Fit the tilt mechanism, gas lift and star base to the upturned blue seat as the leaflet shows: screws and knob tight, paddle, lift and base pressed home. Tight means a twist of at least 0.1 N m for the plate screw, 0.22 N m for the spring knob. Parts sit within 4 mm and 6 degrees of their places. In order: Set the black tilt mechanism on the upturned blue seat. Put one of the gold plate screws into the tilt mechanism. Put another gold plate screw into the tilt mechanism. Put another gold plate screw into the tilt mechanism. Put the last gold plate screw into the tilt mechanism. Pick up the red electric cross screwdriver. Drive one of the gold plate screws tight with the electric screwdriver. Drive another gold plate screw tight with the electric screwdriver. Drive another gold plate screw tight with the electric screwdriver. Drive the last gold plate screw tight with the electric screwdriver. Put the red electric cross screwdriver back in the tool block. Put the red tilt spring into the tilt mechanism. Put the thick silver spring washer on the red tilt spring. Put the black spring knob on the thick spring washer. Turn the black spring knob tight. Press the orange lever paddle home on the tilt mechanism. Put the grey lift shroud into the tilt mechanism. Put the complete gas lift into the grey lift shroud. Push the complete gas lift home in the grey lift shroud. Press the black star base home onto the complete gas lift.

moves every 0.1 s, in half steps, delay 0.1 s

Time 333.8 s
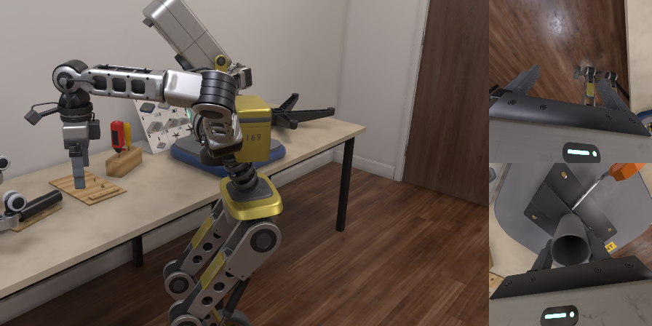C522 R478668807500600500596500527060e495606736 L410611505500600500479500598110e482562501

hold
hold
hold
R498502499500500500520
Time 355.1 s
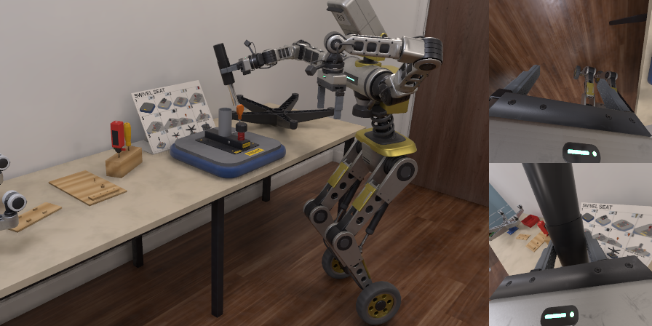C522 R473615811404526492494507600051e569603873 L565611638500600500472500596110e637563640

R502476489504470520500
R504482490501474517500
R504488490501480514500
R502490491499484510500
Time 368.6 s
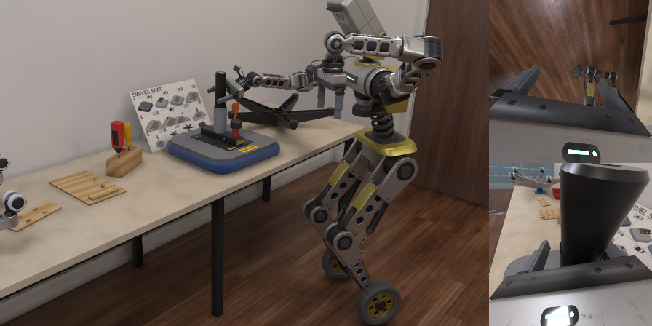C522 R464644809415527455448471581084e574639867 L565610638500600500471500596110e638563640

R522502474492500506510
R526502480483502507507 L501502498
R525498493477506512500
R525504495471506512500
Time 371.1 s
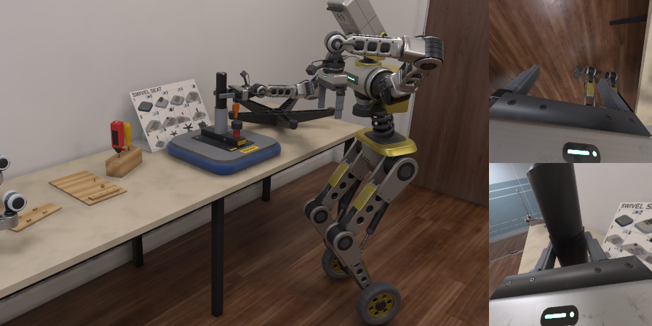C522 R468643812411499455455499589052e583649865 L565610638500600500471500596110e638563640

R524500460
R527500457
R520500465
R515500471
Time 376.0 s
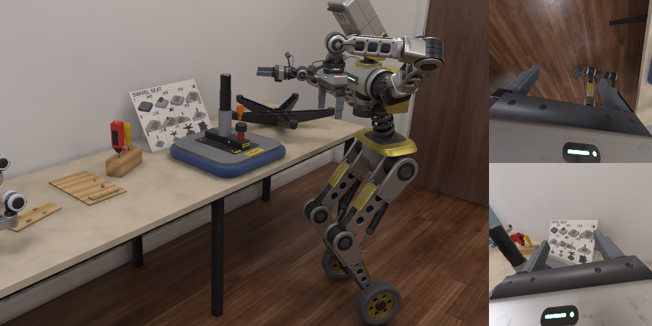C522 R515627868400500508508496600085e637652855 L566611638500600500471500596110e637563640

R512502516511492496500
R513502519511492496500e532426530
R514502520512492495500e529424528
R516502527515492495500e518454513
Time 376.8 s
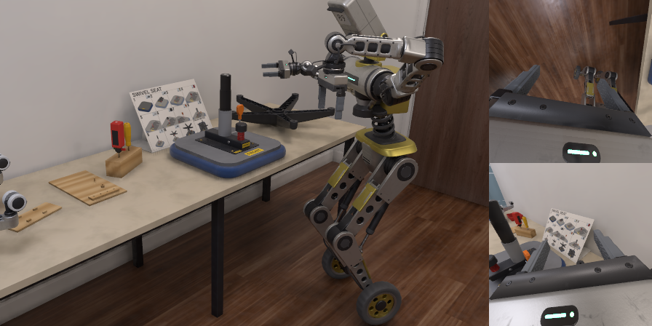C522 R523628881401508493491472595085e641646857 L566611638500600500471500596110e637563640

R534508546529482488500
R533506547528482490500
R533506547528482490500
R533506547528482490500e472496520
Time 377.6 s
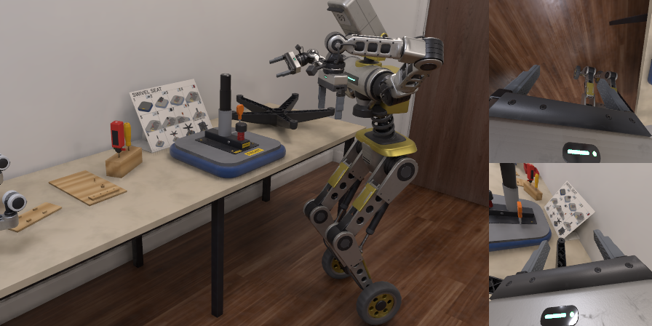C522 R538631902408530474460439569085e631643866 L566611638500600500471500596110e637563640

R533508550528482490500e471474528 L500500500
R533508550529484488500e468472528
R532506549528484490500e471470525
R530506545525484490500
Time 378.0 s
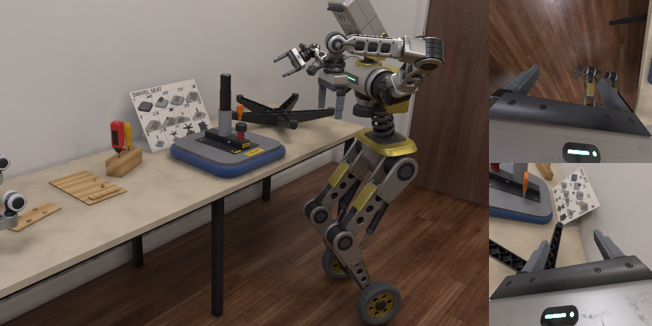C522 R546632913415543470447430548085e624637871 L566611638500600500471500596110e638563640

R522506532518488492500
R514504520511494496500
R506500511504498498500
R502500504501500498500
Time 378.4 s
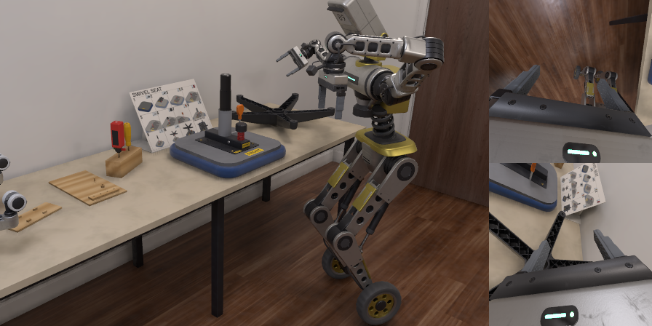C522 R549633918419549469442428538085e622632874 L566611638500600500471500596110e638563640

hold
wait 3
R502500501
hold
hold
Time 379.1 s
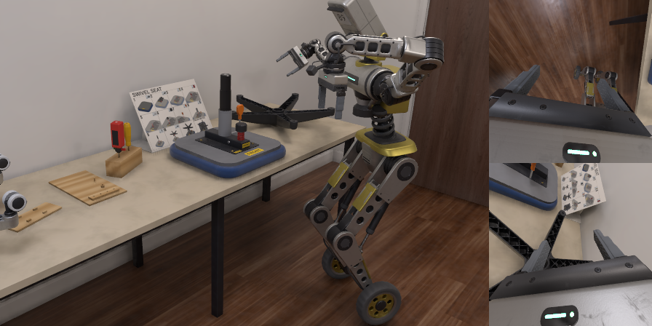C522 R549633919419549469442428538085e622632874 L566611638500600500471500596110e638563640

hold
R497500500
R496504499
R491508498498500499500
R487514494495498496500
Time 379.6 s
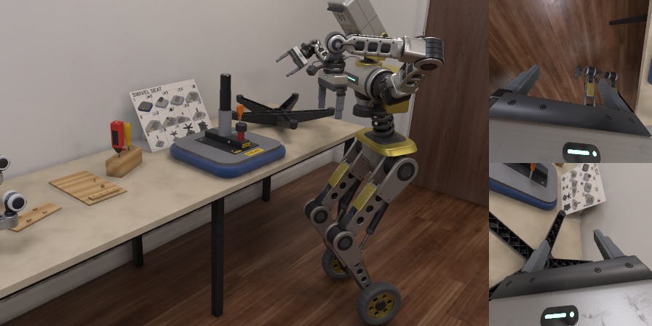C522 R548634918419550469442429539085e621632874 L566611638500600500471500596110e637563640

R481520491494498495500e483506504
R475524489492496493500e476508503
R468530485492496491500e473508503
R462532483491496489500e472508502
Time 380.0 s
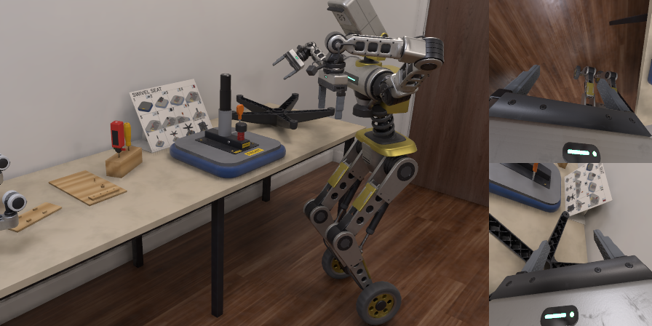C522 R543639916423552464437434541085e617634875 L566611638500600500471500596110e638563640

R457534479492496488500e468508504
R454538476491496486500e466508502
R450538472490494484500e459506501
R448538471492494482500e453506502
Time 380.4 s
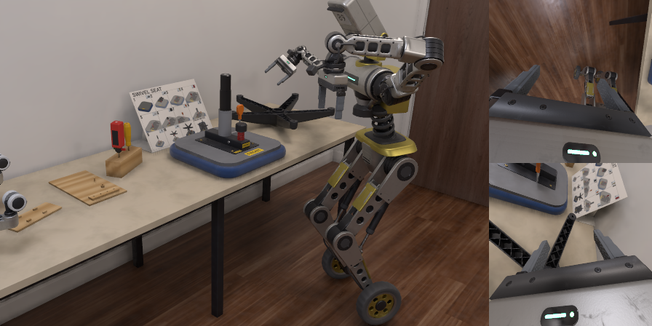C522 R533647910430557457429444543085e609635875 L566611638500600500471500596110e638563640

R445534468494494482500e453502502
R447532467496494480500e453498502
R447528467497494479500e449496501
R447524470498496477500e448492499
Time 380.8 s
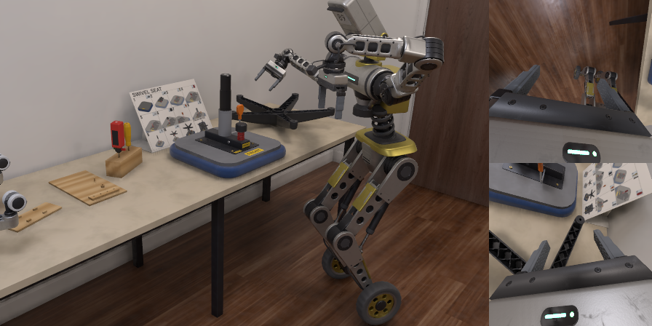C522 R521655903441565452419457541085e598635875 L566611638500600500471500596110e638563640

R450518472503498476500e449486501
R453512478505500476500e452480501
R458506485508502475500e452476501
R464500493512504474500e453472499
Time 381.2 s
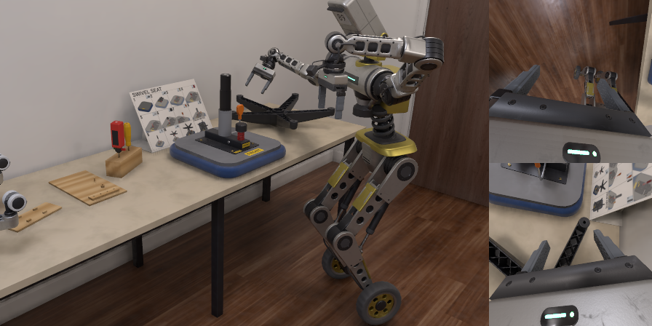C522 R510658898455577455412472539085e587631875 L566611638500600500471500596110e638563640

R472492502515506473500e456466499
R480486511517510475500e462462501
R484478518520514477500e466462502
R489470525521516479500e473458500
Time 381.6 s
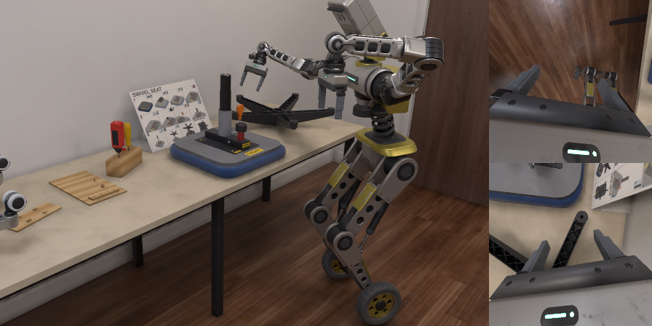C522 R505655900469589468411484543085e578623875 L566611638500600500471500596110e638563640

R494464529519518482500e480452501
R499460528517520483500e489454501
R502458525516522488500e495460503
R503458521514524491500e503464503
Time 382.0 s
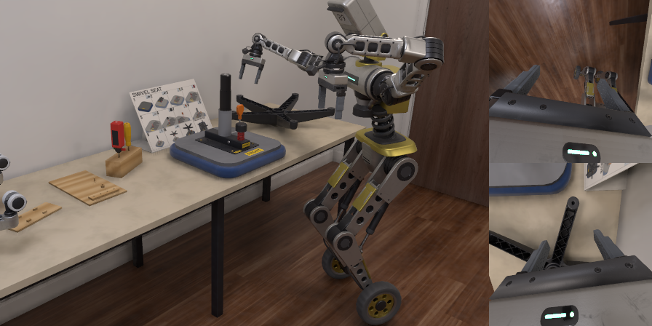C522 R505646906477596485417488554085e575613876 L566611638500600500471500596110e638563640

R506458521512524492500e505466504
R509460521511526494500e509468505
R516466522508528494500e513470506
R523472522507528495500e513472506
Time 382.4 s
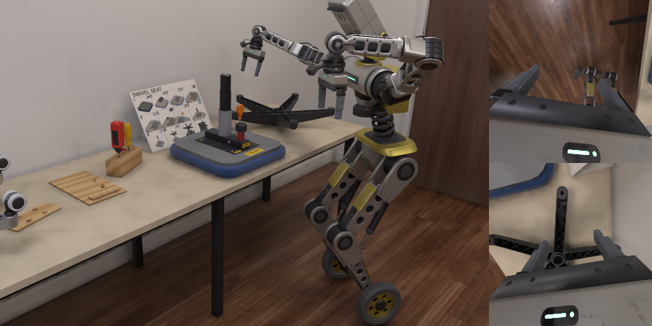C522 R507637910480598498429487569085e577605876 L566611638500600500471500596110e638562640

R529476525507528495500e525464508
R535482527504530495500e525474508
R539486531503532497500e525486508
R543496530502532494500e526492507
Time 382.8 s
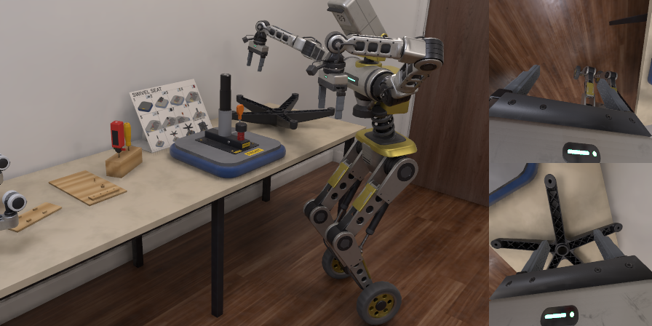C522 R514633917483598505446486583085e582600878 L566611638500600500471500596110e638563640

R546502529501530496500e527490508
R549508526498530496500e532494506
R550512525498530496500e527496508
R550516525497530495500e529500504
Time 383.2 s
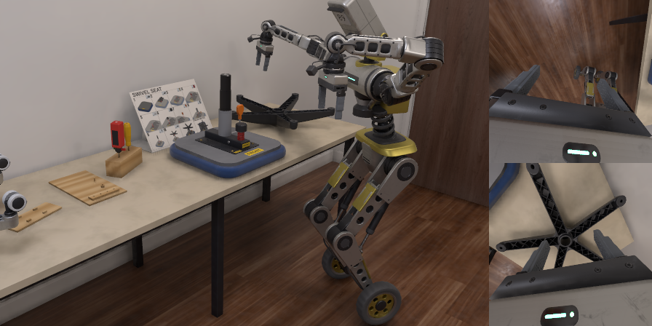C522 R525634923488599508466488593085e589599879 L566611638500600500471500596110e637563640

R550520522497528495500e527502505
R548524518495526496500e531504503
R546526514495526496500e527506505
R543526511494524495500e521510503
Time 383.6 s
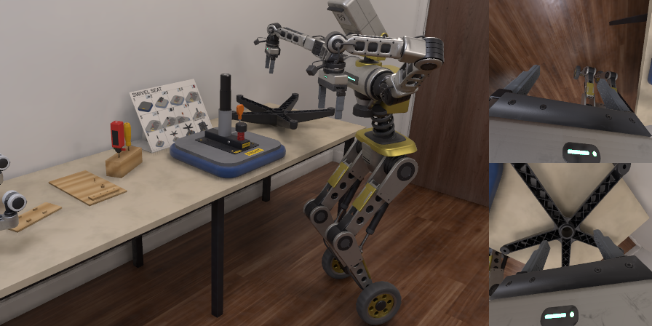C522 R535640927493600507487492599085e595600880 L566611638500600500471500596110e638563640

R539528510494522495500e521508500
R539528507495520496500e520510504
R531526503495516496500e517510502
R529526504495514496500e516510500
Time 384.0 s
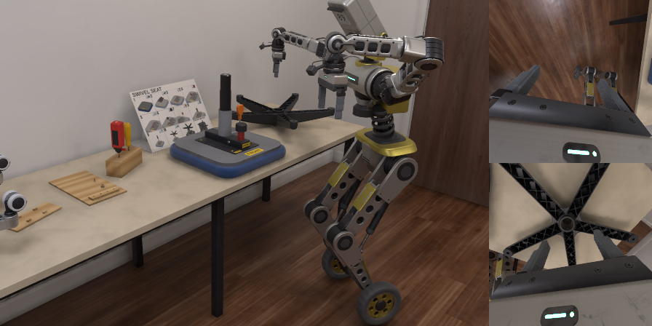C522 R543646929497600504501496600085e599602881 L566611638500600500471500596110e637563640

R526524501495514496500e511508502
R521520500496512499500e511506502
R516516500496508499500e507506501
R511510499497506497500e503506500
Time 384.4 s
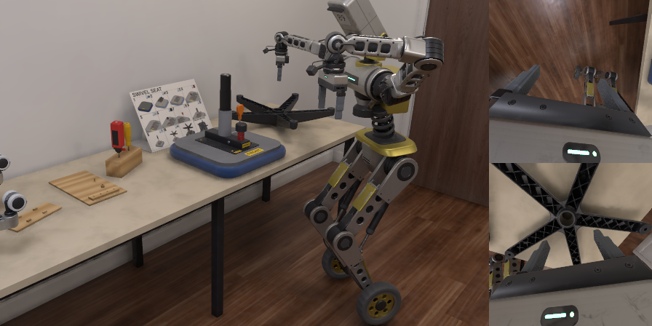C522 R548650929499600501510499599085e602604881 L566611638500600500471500596110e637563640

R506508500498504499500
hold
hold
R500500500
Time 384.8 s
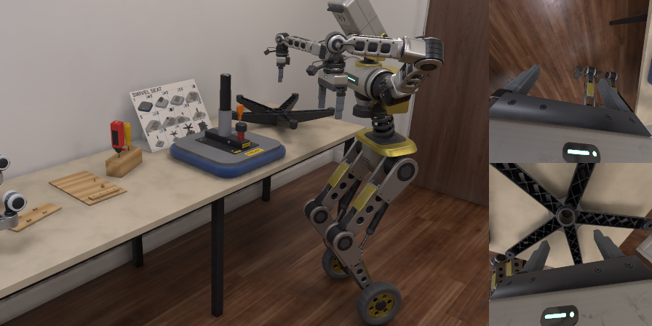C522 R549651929500600500512500599085e602604881 L566611638500600500471500596110e637563640

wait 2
R500512500
R500528500
R501552498
R501574498500500500497
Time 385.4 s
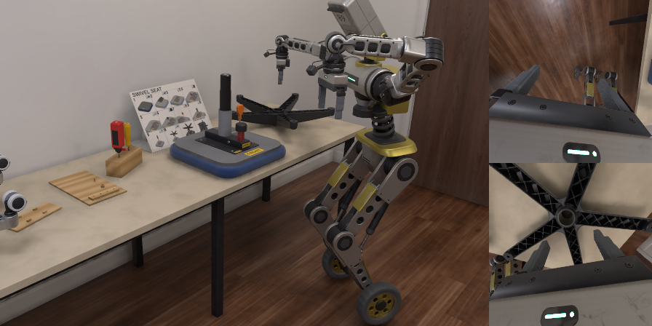C522 R549658929500600500512500599085e603605881 L566611638500600500471500596110e637563640

R500582500
R500580500
R500560500
R500536500e497514500 Le501500498
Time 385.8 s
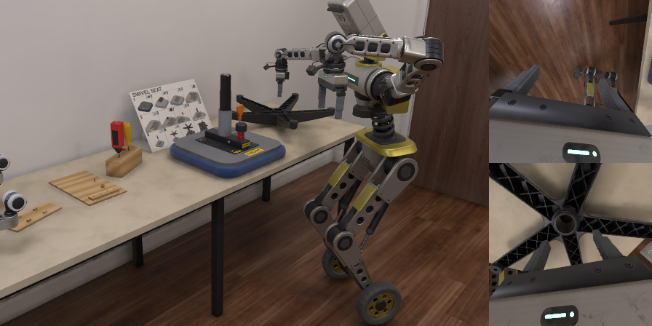C522 R549674929500600500512500599082e602607881 L566611638500600500471500596110e637563640

R500516500
R500504500
hold
hold
hold
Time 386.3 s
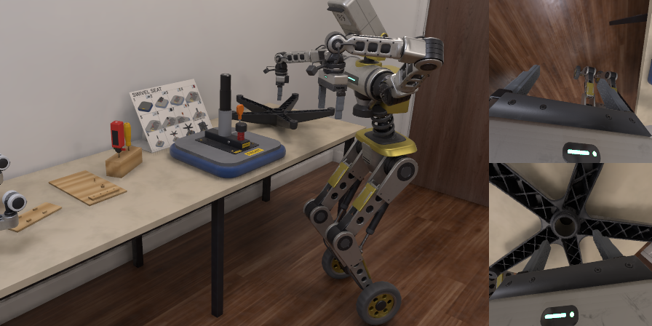C522 R549676929500600500512500599082e602608881 L566611638500600500471500596110e637563640

R498510496
R496524489
R493540486
R493550486
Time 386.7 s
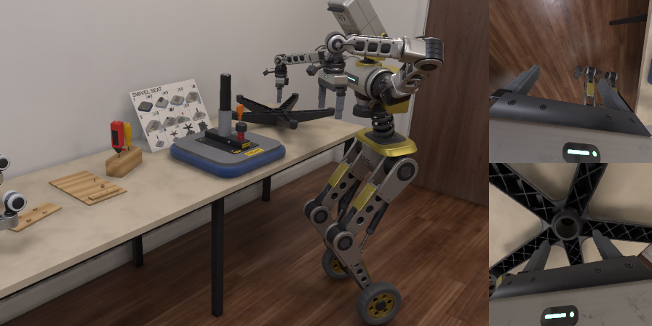C522 R548681927500600500512500599082e601609881 L566611638500600500471500596110e637563640

R497554492
R500552497
R500540500
R500526500
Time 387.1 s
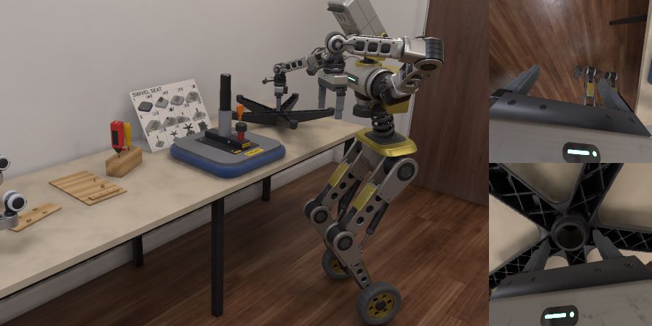C522 R548692926500600500512500599082e598610881 L566611638500600500471500596110e637563640

R498512499
hold
hold
R502500501500498500460
R502500501500498500460
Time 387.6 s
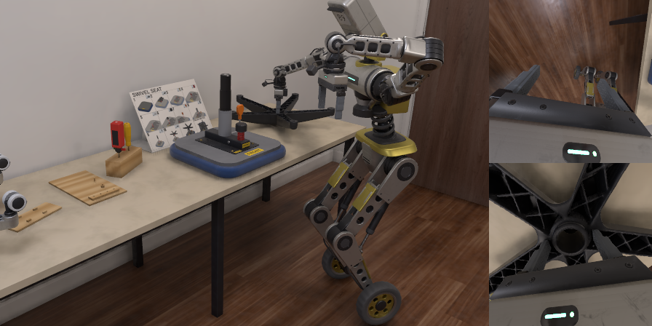C522 R548694926500600500512500599082e597611881 L566611638500600500471500596110e637563640

R500500500500500500460
R500500500500500500490
R500500500500500500490
R500500500500500500490
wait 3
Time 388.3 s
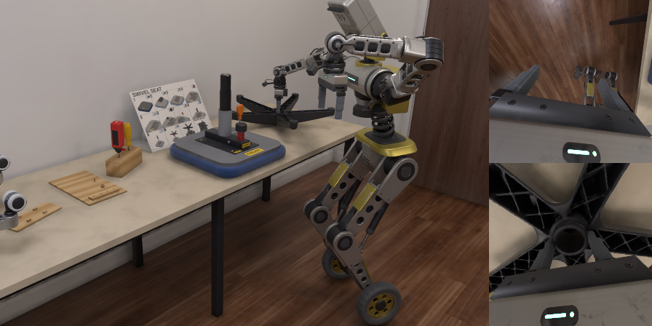C522 R548694926500600500511500599063e597611881 L566611638500600500471500596110e637563640

hold
hold
hold
R500496500 L500496500
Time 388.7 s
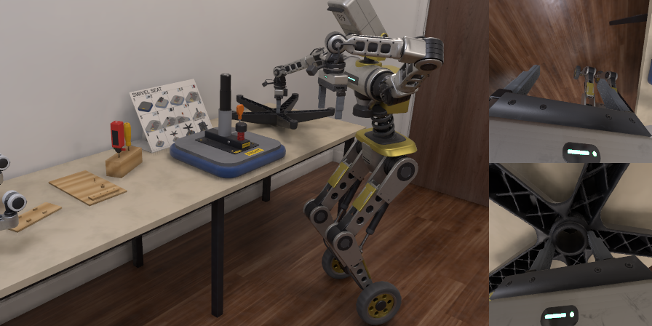C522 R548694926500600500511500599063e597611881 L566611638500600500471500596110e637563640

R500486500e506492500 L500486500e500486500
R500472500e503476500 L500474500e500470500
R500452500e503460500 L501462498e500460500
R498436499e507454501 L503454497e500456503
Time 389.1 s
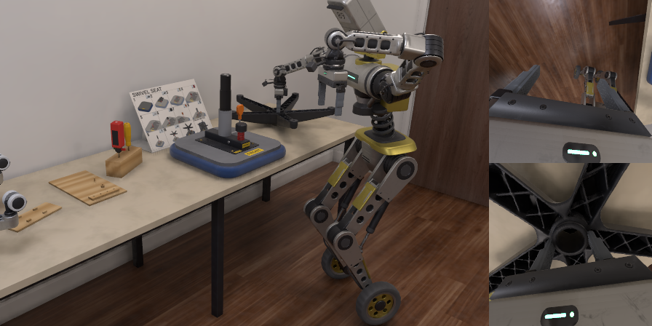C522 R548691926501600500511500599063e597606881 L565606638500600500471500596110e637558640

R498428499e513454501 L501454496e500456503
R498434499e510456501 L501458496e500458500
R498444499e504456501 L503460497e500458500
R498450499e503456500 L503462497e500460500
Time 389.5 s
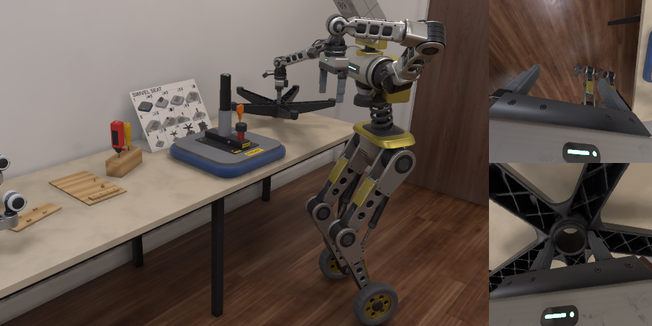C522 R548679926500600500511500599063e598597881 L565596638500600500471500596110e637548641

R500450500e503458500 L501464498e500462500
R498452499e503460500 L501466496e498464499
R500452497e503462500 L501464496e500462500
R500452497e503460500 L501464496e500462500
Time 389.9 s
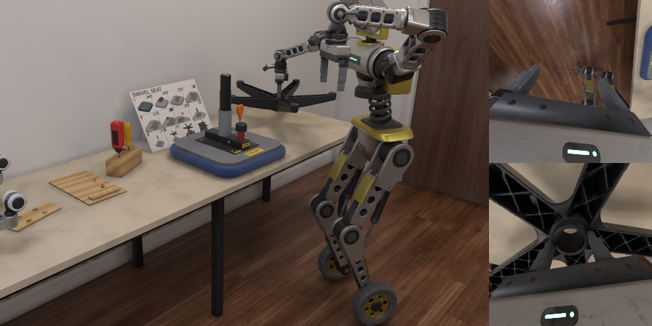C522 R548671926500600500511500599063e598588881 L566587638500600500471500596110e637539641

R500450500e503460500 L501464498e500462500
R500452500e503462500 L503466497e501464498
R500456500e502462501 L501470496e501464498
R501466498e497464500 L501478496e501466496
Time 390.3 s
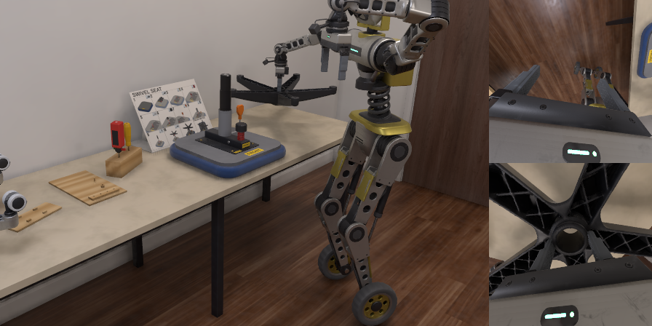C522 R548662926500600500511500599063e598580881 L566579638500600500471500596110e637531640

R500476497e497476500 L501490498
Re503492500
hold
R502488501 L501498496
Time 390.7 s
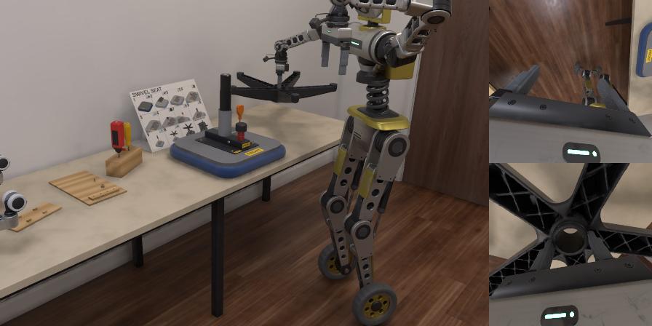C522 R548660926500600500511500599063e597577881 L565577638500600500471500596110e638529640

hold
R500488497
R494480489
R489470480502502501500
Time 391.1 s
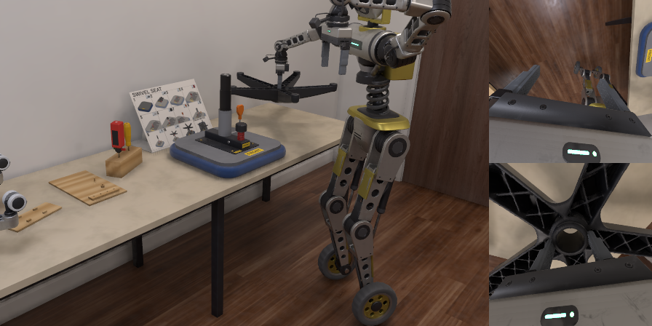C522 R548660926500600500511500599063e598577881 L565577638500600500471500596110e637529640

R476456461499504502500
R466440441499504502500
R457428428499504502500
R454424425500504503500
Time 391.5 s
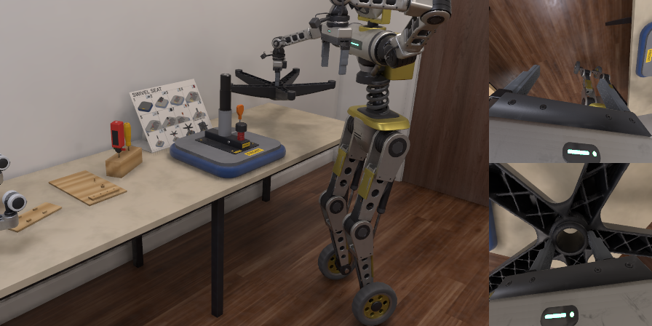C522 R542652916501600501515499599063e602574881 L565577638500600500471500596110e637529640

R453424422497504503500e503500500
R453424422497504503500
R451424423499504504500
R452426421500504503500
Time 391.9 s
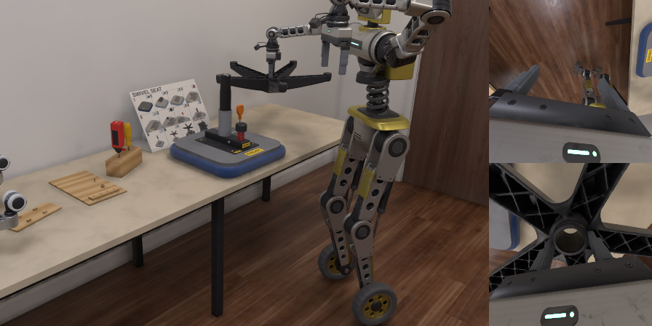C522 R532638899501600501519499598063e601573881 L565577638500600500471500596110e637529640

R453426422499504502500
R453424422497504503500
R452424424497504503500
R453424422500502503500
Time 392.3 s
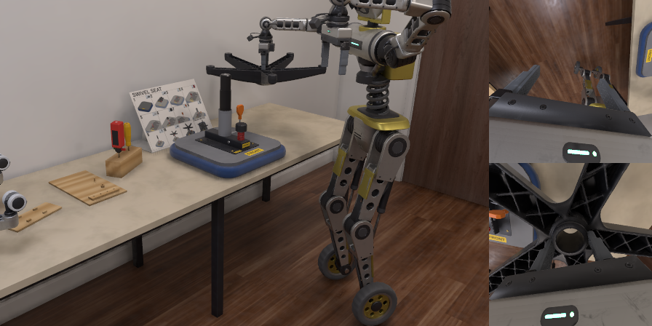C522 R522624883501600500524499597063e593572880 L565577638500600500471500596110e637529640

R453426422500502503500
R453424422500504503500
R455424424497504503500
R455426424497504503500
